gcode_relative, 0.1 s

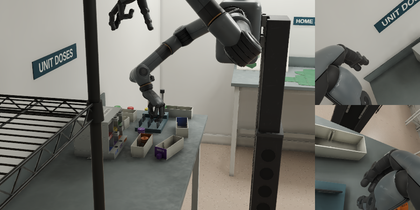R 414 -27 88, 14 -6 -99, -89 44 -16, 17, tips 17 30 124, 25 64 125, 6 63 125, -13 40 67. L 375 487 589, 0 0 -100, -100 0 0, 96, tips 17 13 122, 29 -106 123, 6 -107 125, -13 -40 67. Base. Camera 8 1807 771, 20 -93 -31, -98 -21 0

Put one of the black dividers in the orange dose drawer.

T1 G91 G1 X-0.8 Y-9.7 Z0.0 A0.7 B1.5 C3.6 S16.4
